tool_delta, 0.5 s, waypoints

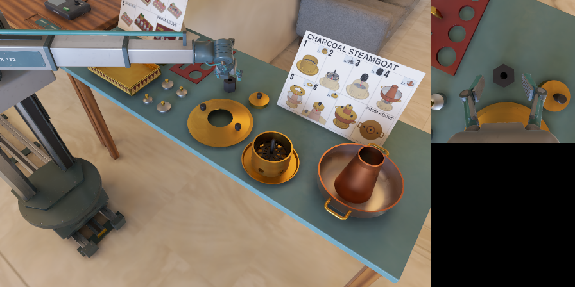R 30 858 1051, 11 86 50, 98 0 -21, 74. Base. Camera 936, -2 78 63, 100 3 0

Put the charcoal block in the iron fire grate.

R489500549
